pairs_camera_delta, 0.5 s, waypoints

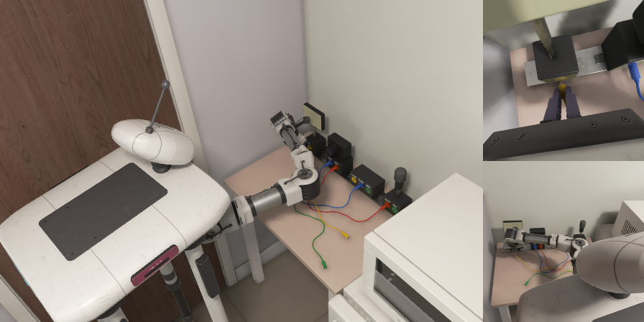R 265 -52 1992, 51 46 73, 56 48 -68, 10. Base. Camera 1378, -14 -73 -67

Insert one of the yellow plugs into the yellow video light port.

position x=+11 y=-6 z=+5 rotation rx=+0.3 ry=+0.2 rz=-0.2 grip=-9 | base forward=+0 left=+0 turn_left=+0.0
